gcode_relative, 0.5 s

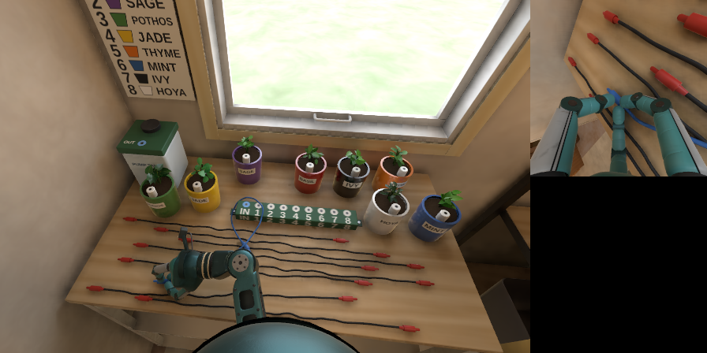R 324 295 16, -5 69 -72, 5 -72 -69, 8, tips 0 -15 149, 9 5 148, -9 5 148. Base. Head 6 48. Camera 108 9 712, 66 7 -75, 11 -99 0

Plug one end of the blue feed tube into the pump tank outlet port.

G91 G1 X0.2 Y0.8 Z-1.2 A0.0 B0.0 C0.0 S36.1
M100 (thumb) 0.0 -6.0 3.1
M100 (index) 13.0 7.3 5.4
M100 (middle) -12.5 7.6 5.5
